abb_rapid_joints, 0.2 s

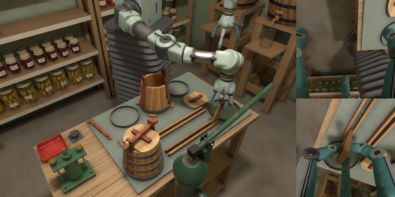R joints 81 31 -73 39 -142 112 -4, 652 -378 154, 0 -1 -100, -90 44 0, 21, tips 0 -18 147, 16 10 147, -17 9 147. L joints 97 13 -86 79 -125 119 -64, 544 27 276, 0 0 -100, 0 -100 0, 142, tips 0 82 147, 71 -41 147, -71 -41 147. Torso joints 410. Base. Camera 742 -1198 856, -38 66 -65, 88 47 -4
T_ROB_R: MoveAbsJ [81.2,30.7,-73.0,38.8,-141.6,112.0,-4.1], vmax, fine, tool0;
T_ROB_R: g_MoveTo 21.3;
T_ROB_R: Set_thumb [0.0,-18.2,146.7];
T_ROB_R: Set_index [16.0,9.6,147.2];
T_ROB_R: Set_middle [-16.6,9.4,146.6];
T_ROB_L: MoveAbsJ [97.1,12.9,-86.3,78.9,-124.7,118.9,-63.6], vmax, fine, tool0;
T_ROB_L: g_MoveTo 142.1;
T_ROB_L: Set_thumb [0.0,82.0,146.6];
T_ROB_L: Set_index [71.1,-41.0,146.5];
T_ROB_L: Set_middle [-71.1,-41.0,146.5];
Set_torso [409.8];
Set_base [0.0,0.0,0.0];

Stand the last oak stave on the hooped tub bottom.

T_ROB_R: MoveAbsJ [80.8,30.7,-72.8,38.7,-141.5,111.4,-3.8], vmax, fine, tool0;
T_ROB_R: g_MoveTo 16.8;
T_ROB_R: Set_thumb [0.0,-15.8,144.7];
T_ROB_R: Set_index [11.2,6.3,143.7];
T_ROB_R: Set_middle [-11.7,7.1,144.1];
